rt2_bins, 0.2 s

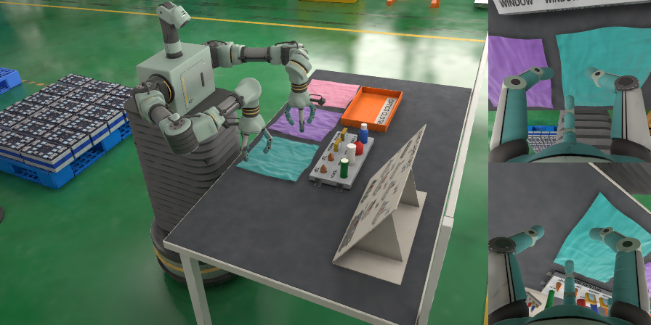R 454 -164 114, 0 -4 -100, -2 100 -4, 76, tips 0 -52 147, 37 21 147, -37 21 147. L 539 70 115, 2 4 -100, 47 -88 -2, 58, tips 0 37 147, 32 -18 147, -32 -19 147. Base. Camera 1138 -1270 990, -45 68 -58, 86 49 -9

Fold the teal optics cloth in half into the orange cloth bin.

0 136 133 117 125 129 129 137 128 133 128 128 128 128 128 128 128 118 132 122 130 127 153 151 128 128 128 128 128 128 128 128 128 128 128 128
